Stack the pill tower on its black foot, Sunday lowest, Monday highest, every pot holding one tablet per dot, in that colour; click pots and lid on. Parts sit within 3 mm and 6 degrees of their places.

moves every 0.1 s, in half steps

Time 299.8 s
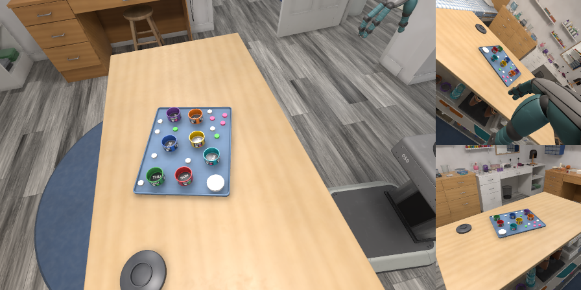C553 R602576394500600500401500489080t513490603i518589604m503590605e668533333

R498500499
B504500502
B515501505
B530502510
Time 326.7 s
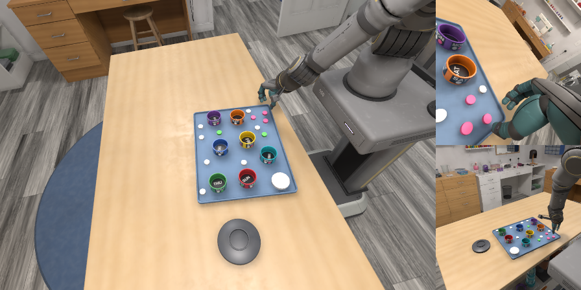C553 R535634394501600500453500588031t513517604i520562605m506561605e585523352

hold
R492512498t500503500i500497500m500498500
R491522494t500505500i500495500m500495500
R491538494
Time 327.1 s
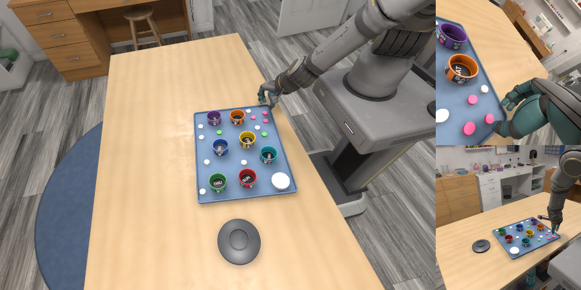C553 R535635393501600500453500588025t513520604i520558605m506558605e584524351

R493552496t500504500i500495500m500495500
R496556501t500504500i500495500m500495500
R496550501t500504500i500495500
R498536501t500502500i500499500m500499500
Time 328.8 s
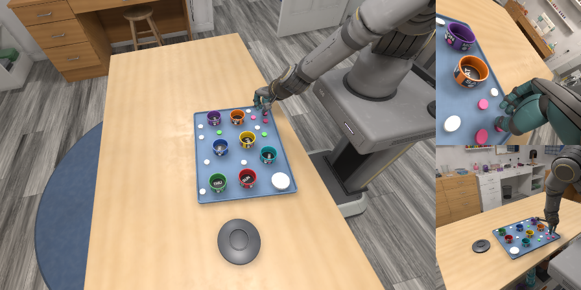C553 R529638392501600499452501588013t513527604i520552605m505553606e579528350

R380458483500494500500m500499500
R366468482502494501500
R360478480502492501500
R359486480
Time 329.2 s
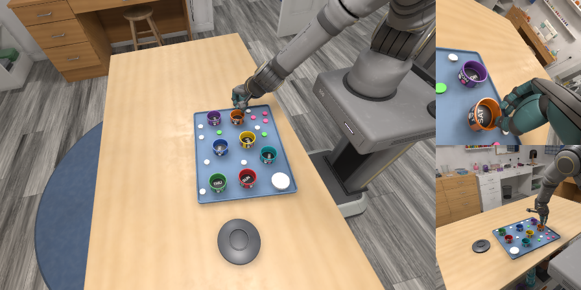C553 R511633389501600500450500587012t513527604i520552605m505552606e571526359

R359494480499494502500
R369502480499494502500e448534524
R394516485e456534519
R424524491
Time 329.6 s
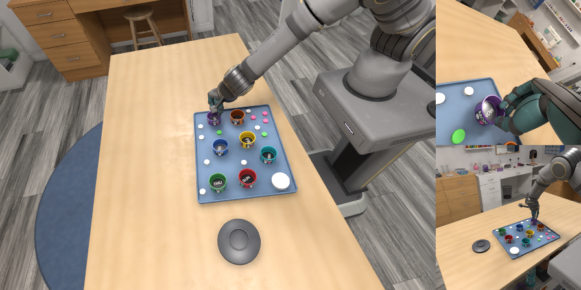C553 R491633386501600500447500585012t513527604i520552605m505552606e561532364

R454522494
hold
hold
hold
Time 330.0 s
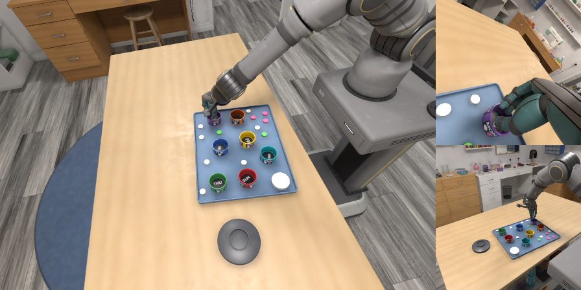C553 R486635385500600500447500585012t513527604i520552605m505552606e557536365

hold
R486500498500504500500t500499500i500502500m500502499
R477498494500510500500t500493500i500507500m500507499
R468496489500522500500t500491500i500510500m500510500e490508506
R462496488500532500500e483516510
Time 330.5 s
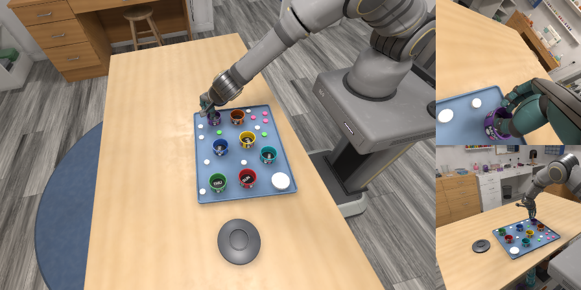C553 R484634384500600500451500587023t513522604i520558605m505558605e556538365

R462498488500538500500i500504500e478524513
R462500488498538499500t500498500e477530510
R466508487498530499500e479530509
R470516490498522499500e484528504
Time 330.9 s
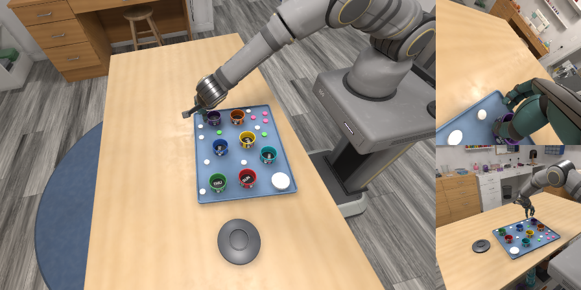C553 R479634382500600500469500595031t513518604i520562605m505562605e551544369

R477516492500512500500e492516500
hold
hold
hold
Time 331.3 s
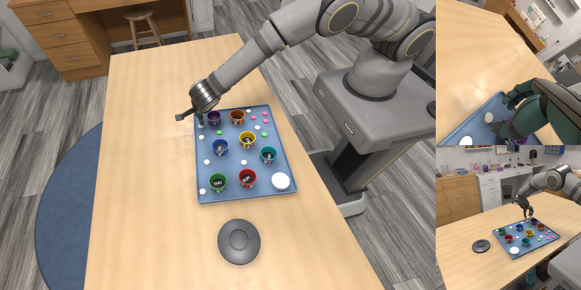C553 R476636381500600500474500597031t513517604i520562605m505562605e548548370

hold
R493530502t500503500i500498500m500497500
R491554502498500499500t500505500i500492500m500495500
R491566502i500495500m500495500
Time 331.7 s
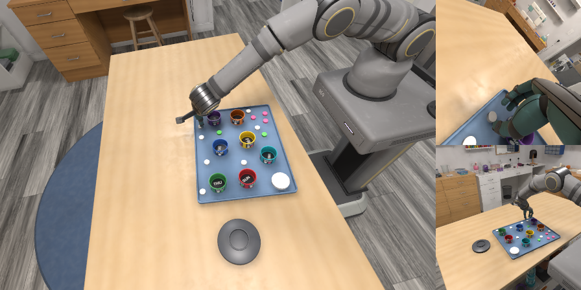C553 R476640381500600500474500597024t513520604i520557605m505558605e547550370

R494560500t500504500i500495500m500495500
R496540501t500504500i500496500m500495500
Rm500496500
Rt500503500m500497500
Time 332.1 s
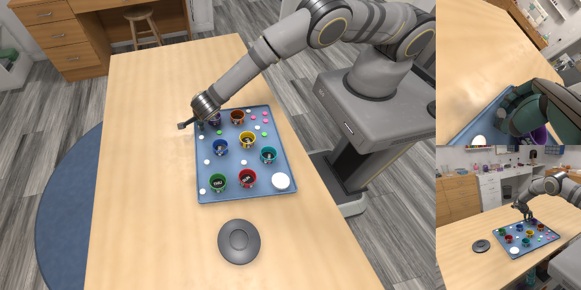C553 R476645381500600499474500597016t513524604i520553605m505553605e546554370

R496510499
Rt500503499i500498499m500498499
hold
Ri500497500
Ri500498500
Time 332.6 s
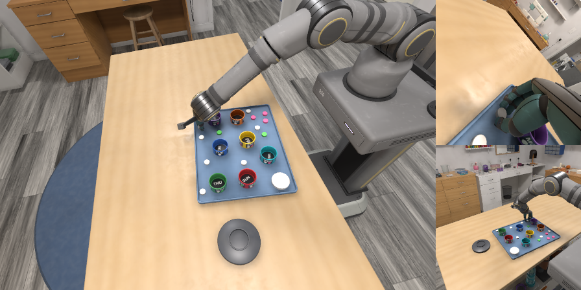C553 R476645381500600499474501597013t513525604i520552605m505551605e546554370

hold
R496508499
R496506499
hold
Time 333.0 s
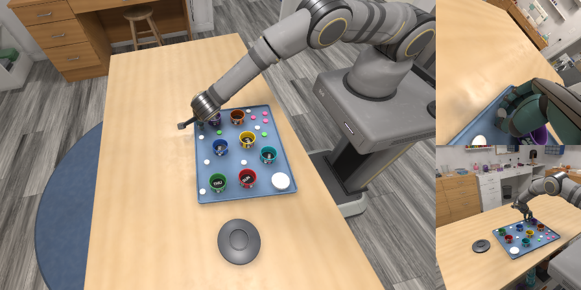C553 R476645381500600500474500597013t513525604i520551605m505551604e546554370

hold
R498486499
R501464502499498498500
R509448506500490500500
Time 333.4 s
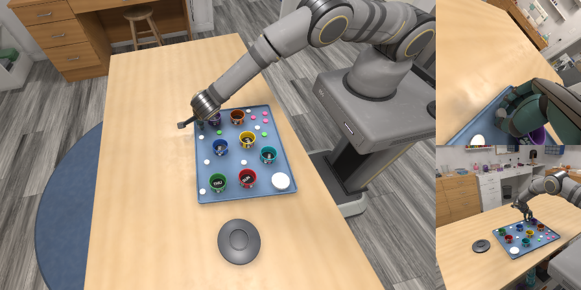C553 R476643381500600499474501596013t513525604i520552605m505551604e546553370

R517444513500480500500
R525454515500470500500
R528466518501462498500e551414495
R528480518501458498500e549426494
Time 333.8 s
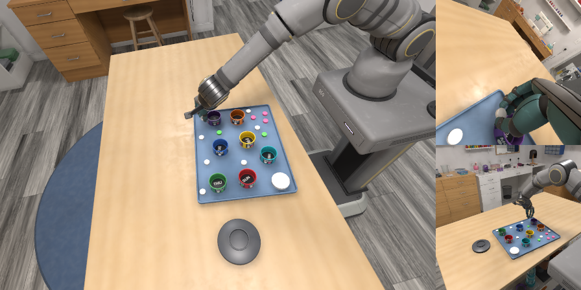C553 R480635383500600499461501592013t513525604i520552605m505551604e551541371

R527490515502460499500e545438493
R523508514500470500500
R520522511500482500500
R513526507
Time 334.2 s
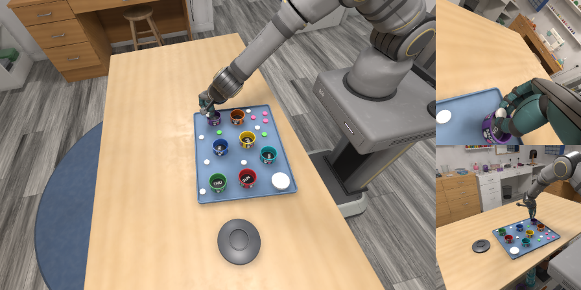C553 R484634385500600500445500583013t513526604i520552605m505551604e555535371

hold
hold
hold
hold
R497504503
